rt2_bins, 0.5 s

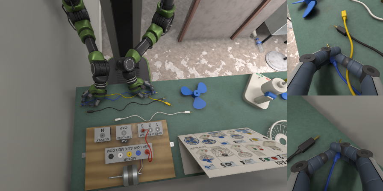R 467 -259 16, 34 -73 -59, -69 -62 38, 0, tips 0 -6 141, 12 -1 142, -12 14 146. L 439 122 16, 24 77 -60, 77 -52 -37, 0, tips 0 7 141, 12 2 144, -12 -15 145. Base. Camera 718 -8 776, -33 10 -94, 13 99 6

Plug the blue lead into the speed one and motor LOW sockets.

0 128 128 130 128 128 128 255 128 127 129 128 128 128 128 129 128 128 128 129 128 128 128 255 128 128 128 128 128 128 128 128 128 128 128 128
